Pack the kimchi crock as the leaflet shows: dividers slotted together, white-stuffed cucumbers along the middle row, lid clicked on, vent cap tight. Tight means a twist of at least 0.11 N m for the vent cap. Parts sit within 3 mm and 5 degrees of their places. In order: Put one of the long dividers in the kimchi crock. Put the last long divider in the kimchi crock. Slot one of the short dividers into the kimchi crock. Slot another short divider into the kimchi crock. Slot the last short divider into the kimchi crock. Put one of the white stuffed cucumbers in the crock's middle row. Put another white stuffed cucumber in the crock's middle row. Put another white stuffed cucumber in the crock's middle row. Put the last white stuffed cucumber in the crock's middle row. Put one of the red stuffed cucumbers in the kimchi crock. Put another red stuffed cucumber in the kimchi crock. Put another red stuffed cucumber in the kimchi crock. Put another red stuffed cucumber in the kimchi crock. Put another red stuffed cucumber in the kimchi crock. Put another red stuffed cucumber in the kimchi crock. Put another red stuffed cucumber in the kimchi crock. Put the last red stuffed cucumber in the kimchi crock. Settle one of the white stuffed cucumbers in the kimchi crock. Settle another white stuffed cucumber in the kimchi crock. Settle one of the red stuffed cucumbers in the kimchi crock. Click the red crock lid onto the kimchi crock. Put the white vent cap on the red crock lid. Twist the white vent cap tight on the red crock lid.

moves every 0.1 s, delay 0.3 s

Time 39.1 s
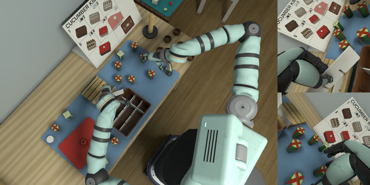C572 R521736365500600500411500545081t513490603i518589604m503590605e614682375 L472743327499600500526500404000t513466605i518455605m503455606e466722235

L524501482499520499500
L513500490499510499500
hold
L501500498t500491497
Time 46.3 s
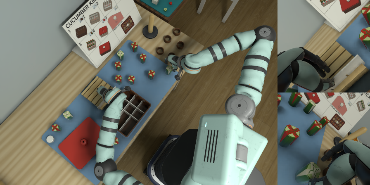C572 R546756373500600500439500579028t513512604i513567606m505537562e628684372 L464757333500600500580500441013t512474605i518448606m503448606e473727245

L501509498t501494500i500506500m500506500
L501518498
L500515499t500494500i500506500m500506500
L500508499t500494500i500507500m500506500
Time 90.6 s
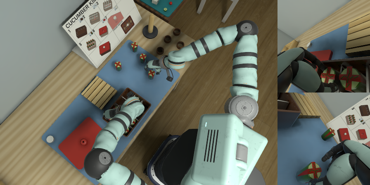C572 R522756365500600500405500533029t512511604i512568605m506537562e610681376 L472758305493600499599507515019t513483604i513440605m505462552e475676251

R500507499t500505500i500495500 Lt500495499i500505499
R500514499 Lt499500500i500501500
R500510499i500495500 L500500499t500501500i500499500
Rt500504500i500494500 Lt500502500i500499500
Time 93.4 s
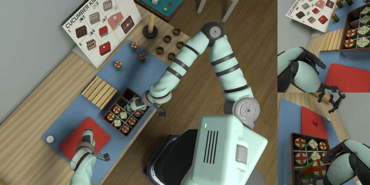C572 R504741310504600497401504487019t513517604i513560605m506538553e573672367 L455737277500600500524500403028t513489604i512433605m505464562e466677182

R501498501
hold
R501499501
hold
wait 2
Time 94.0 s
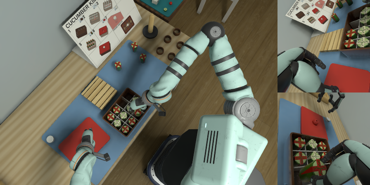C572 R504741310504600497401504487019t513517604i513560605m506538553e573672367 L455737277500600500524500403028t513489604i512433605m505464562e466677182

R502510500500499501500
R501522500
R501530499
R501532499
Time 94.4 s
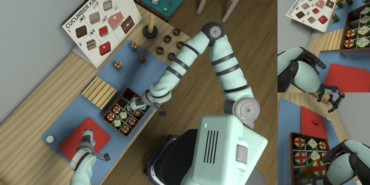C572 R503741311504600497401503487019t513517604i513560605m506538553e573672367 L455737277500600500524500403028t513489604i512433605m505464562e466677182

R501526500
R502517500
R502507500
hold
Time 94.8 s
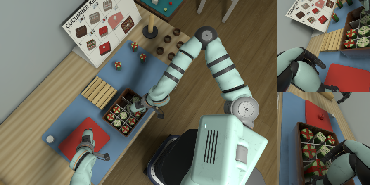C572 R503755311504600497401503486019t513517604i513560605m506538553e570681368 L455737277500600500524500403028t513489604i512433605m505464562e466677182

hold
Re498496498
R501499499e494484493
Re491472488
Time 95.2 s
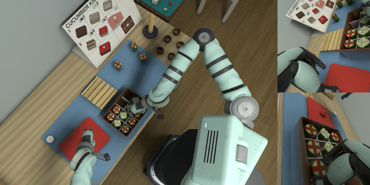C572 R504758311503600497401503486019t513517604i513560605m506538553e569684368 L455737277500600500524500403028t513489604i512433605m505464562e466677182

Re489469484
Re489469481
Rt500507499i501492499e489471480
Rt500503500i500497500e492482486 Le500497503
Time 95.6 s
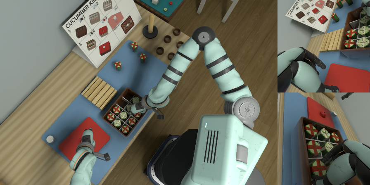C572 R503759310503600497401503486019t513517604i513560605m506538553e566677365 L455737277500600500524500403028t513489604i512433605m505464562e466677182

Rt500499500i500501500
Rt500499500
Rt500498500i500502500
R501499500t500498500i500502500
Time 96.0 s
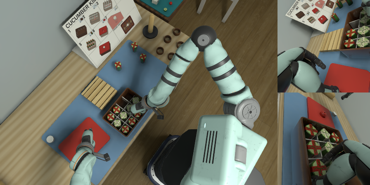C572 R503758310503600497401503487020t513517604i513560606m506538553e563666358 L455737277500600500524500403028t513489604i512433605m505464562e466677182

Rt500496500i500505500m500500501
Rm500499504
Ri500506500m500500505
Rt500497500i500506500m500500505
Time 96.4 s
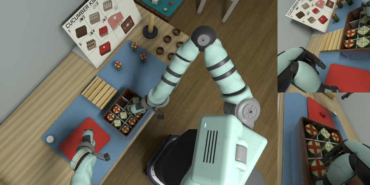C572 R503758311503600497401503487023t513514604i513562605m506538553e563666358 L455737277500600500524500403028t513489604i512433605m505464562e466677182

Ri500506500m500500505
Rt501497500m500499504
Rt501496500m500499503
hold
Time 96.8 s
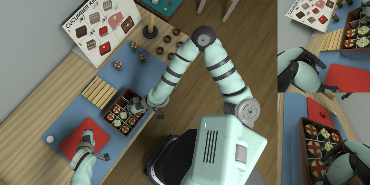C572 R503758311503600497401503486026t512513604i513567605m506538558e563666358 L455737277500600500524500403028t513489604i512433605m505464562e466677182

Rm500500501
hold
R502498500t501496501
R501487500
R500475503500499500500t501496500
R493476521500498500500t501499500i500498500
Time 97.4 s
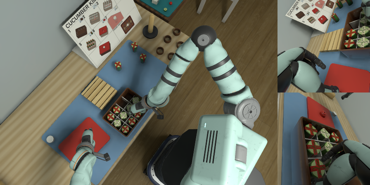C572 R503758311503600497401503487027t512512604i513567605m506537562e563666358 L455737277500600500524500403028t513489604i512433605m505464562e466677182

R486485541500497501500t500502500e511479493
R486493539e502483489
R490497527501499501500
R493499519501499500500i500499500
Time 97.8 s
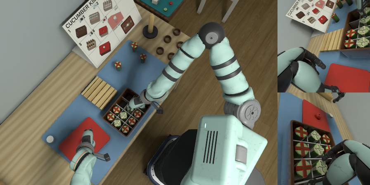C572 R502751314503600497401503485032t513509605i513570605m506537562e567659356 L455737276500600500524500403028t513489604i512433605m505464562e466676182

R494499518501499500500
R494499517501499501500
R494499517500499501500e488495485
R494499519500498501500e491501493
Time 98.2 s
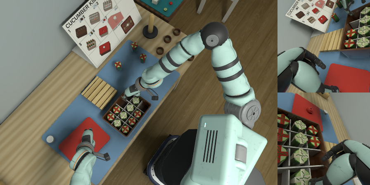C572 R496750329503600498402502482029t513511605i513568605m506537562e567653352 L455737277500600500524500403028t513489604i512433605m505464562e466677182

R494500521501498500500e496508504
R493500523e498510508
R493499524501499500500e497511508
R493499523
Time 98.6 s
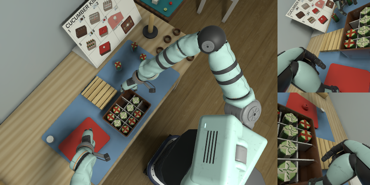C572 R492750337501600498402501479028t513511605i513567605m506537562e563651347 L455737277500600500524500403028t513489604i512433605m505464562e466677182

R490500529500498501500
R483500543500497502500
R479501555501497502500
R479501558501497501500
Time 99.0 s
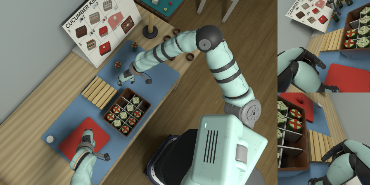C572 R488750348502600499403502477028t513511605i513567605m506537562e563654350 L455737277500600500524500403028t513489604i512433605m505464562e466676182

R483505549501498501500
R489512531
R495513515501500501500
R499507505
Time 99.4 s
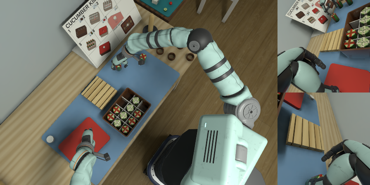C572 R479751371501600499404501472028t513511605i513567605m506537562e559667355 L455737277500600500524500403028t513489604i512433605m505464562e466676182

hold
hold
hold
hold
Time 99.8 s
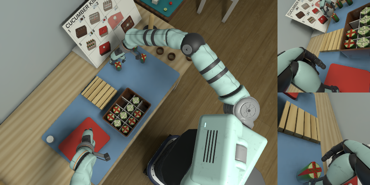C572 R477756378500600500404500472028t513511605i513567605m506537562e556677357 L455737277500600500524500403028t513489604i512433605m505464562e466676182

R500507499t500501500i500498500
R500514499t500504500i500495500
R501510500
Rt500505500i500495500
Rt500505500i500495500
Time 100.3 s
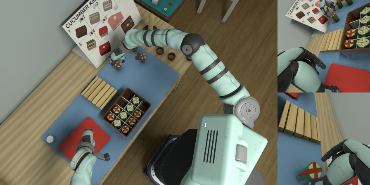C572 R476758377500600500404500472028t513511605i513567605m506537562e555678357 L455737277500600500524500403028t513489604i512433605m505464562e466676182

Rt500505500i500495500
Rt500502499i500498499
R501497499t500506499i501494499m500500499
R502488499t500510498i501491498m500500497
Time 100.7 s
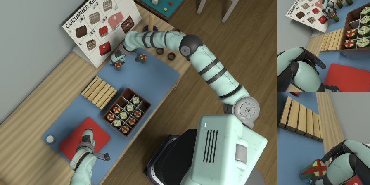C572 R476761377500600500404500472021t513515605i513561606m506537562e555680358 L455737277500600500524500403028t513489604i512433605m505464562e466676182

R502475499
R502461498500501501500t501510498i501490498m500500497
R502453494500502501500m500500497
R505460477501503501500
R508472460501504501500m500500497
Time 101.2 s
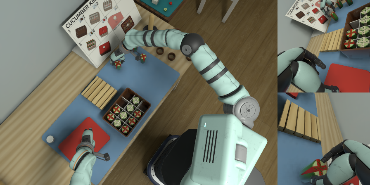C572 R476757377500600500404500472019t513517605i513560605m506537560e556676357 L455737277500600500524500403028t513489604i512433605m505464562e466676182

R509486449500504501500e510470487
R509497444500503501500
R509502443500503501500m500500498
R510502444500503501500
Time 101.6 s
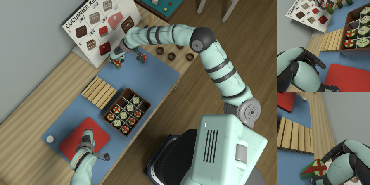C572 R478740368498600501403498477018t513517604i513560605m506537557e560660352 L455737277500600500524500403028t513489604i512433605m505464562e466676182

R511501444500503500500
R511501447500502500500m500501498
R509501459500502500500
R506500472
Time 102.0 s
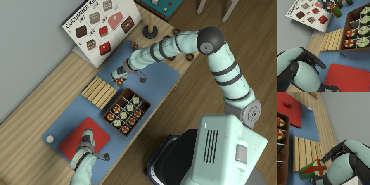C572 R482740344496600502402496482018t513517604i513560605m506537554e562649344 L455737277500600500524500403028t513489604i512433605m505464562e466676182

R503499486
hold
hold
hold
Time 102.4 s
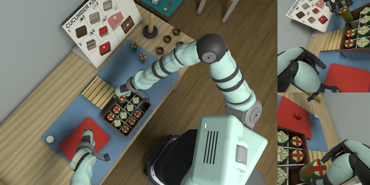C572 R485741325496600503401496485019t513517604i513560605m506538553e559644335 L455737276500600500524500403028t513489604i512433605m505464562e466676182

R502510500500500501500
R501522500500500502500
R501530501e490529524
R501531501e491532525
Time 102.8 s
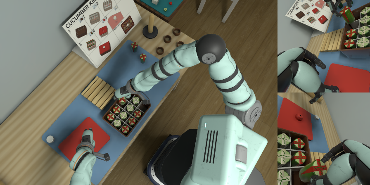C572 R485741324496600503401497485019t513517604i513560605m506538552e559644334 L455737277500600500524500403028t513489604i512433605m505464562e466676182

R502525501e493527519
R502517500e495522514
R502507499
hold
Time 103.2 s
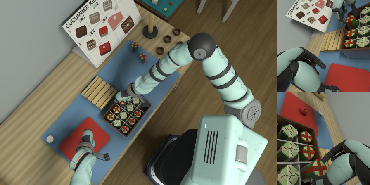C572 R485753324495600503401495485019t513517604i513560605m506538552e555654343 L455737277500600500524500403028t513489604i512433605m505464562e466676182

hold
hold
R501499501501500501500t500507499i501493499
Rt500502500i500498500
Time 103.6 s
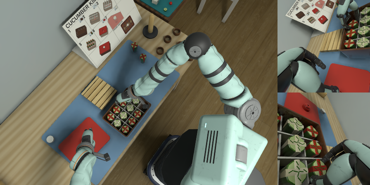C572 R485758324495600503401495485019t513517604i513560605m506538552e554659346 L455737277500600500524500403028t513489604i512433605m505464562e466676182

R501499500t500499500i500501500
Rt500499500i500501500
Rt500498500i500502500
R501496500t500498500i500502500
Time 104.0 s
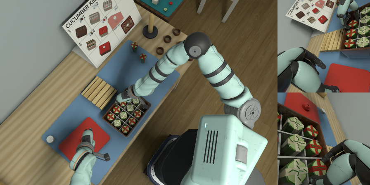C572 R485758324494600504401495485019t513517604i513560605m506538552e555660347 L455737277500600500524500403028t513489604i512433605m505464562e466676182

R502485501500501500500t500495500i500505500m500500502e505493499
R504475505500503500500t500497500i500504500m500499505e512484499
R511477523499507499500m500498506e520488509
R518485543499511499500m500499506e528496521
R522494555498514499500m500500505e532505528
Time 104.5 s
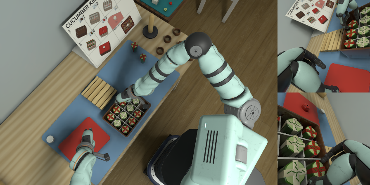C572 R485756324494600504401495485024t513514605i513564605m506538553e556658347 L455737277500600500524500403028t513489604i512433605m505464562e466676182

R523499558498516499500e533511529
R523501558499516499500m500500502e534515528
R523501557500516499500e535518526
R523500556499516498500m500500501e534520523
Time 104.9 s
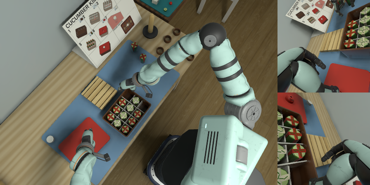C572 R490749337495600503400495498027t513512605i513567605m506536559e568656355 L455737276500600500524500403028t513489604i512433605m505464562e466676182

R523501556499516498500e532524521
R523501557500514499500e531525518
R522503554500512499500e524522513
R517509538500508499500e511517508
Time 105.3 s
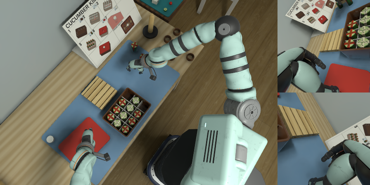C572 R500750363498600501403497522027t513512605i513567605m506536562e584663367 L455737277500600500524500403028t513489604i512433605m505464562e466676182

R509514520500504500500e499514505
R503510507e496507502
R501503501
hold
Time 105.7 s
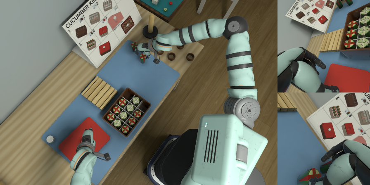C572 R509753388500600500409500542027t513512605i513567605m506536562e595672373 L455737277500600500524500403028t513489604i512433605m505464562e466676182

hold
hold
hold
R500498498
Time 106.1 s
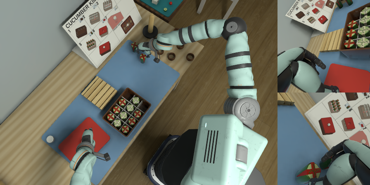C572 R510756390500600500410500543027t513512605i513567605m506536562e595674373 L455737277500600500524500403028t513489604i512433605m505464562e466676182

hold
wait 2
R501507499t500505500i500495500
R501515499
R501511499t500505500i500495500
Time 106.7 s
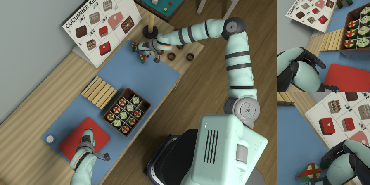C572 R510756390500600500410500543027t513512605i513567605m506536562e595674373 L455737277500600500524500403028t513489604i512433605m505464562e466676182

Rt500505500i500495500
Rt500499500i500495500
Rt500503499i500496499
R501499499t500507498i501493498m500500498
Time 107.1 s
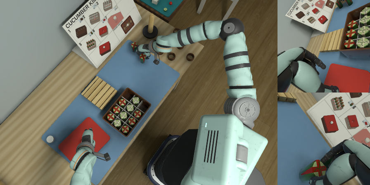C572 R510760390500600500410500543021t513515605i513562605m506536562e593676374 L455737277500600500524500403028t513489604i512433605m505464562e466676182

R501497499t500511498i501492498m500500497
R501487499
R501475498500499500500i501491499m500500497
R501460497500496499500t501509499m500500497
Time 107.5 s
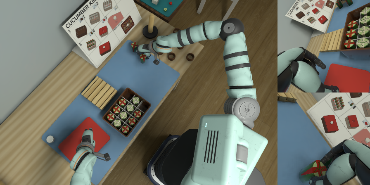C572 R510760390500600500410500543020t513515604i513560605m506536562e593676374 L455737277500600500524500403028t513489604i512433605m505464562e466676182

R501451492500492499500
R501459474500488499500
R501474455500486498500m500500497
R500488445500486498500
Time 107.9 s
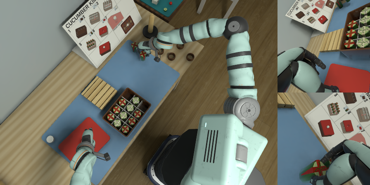C572 R510750390500600500409500541019t513517604i513560605m506537558e597671373 L455737277500600500524500403028t513489604i512433605m505464562e466676182

R500498440499486498500e491490495
R500501439499486498500m500501498
R501501439499486498500
R501502439499487498500
